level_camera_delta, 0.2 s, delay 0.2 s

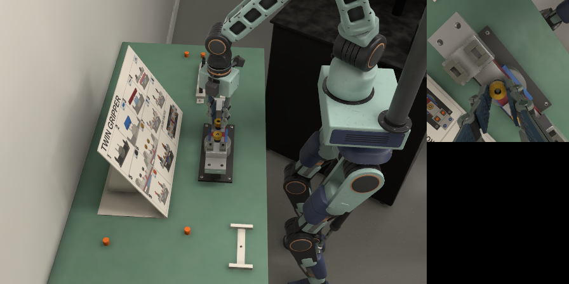R 29 1025 1062, 1 100 0, 88 -1 -47, 24. Base. Camera 1144, 1 73 69, 100 -1 0

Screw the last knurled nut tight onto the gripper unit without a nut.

R501499500501565500492 B500500500
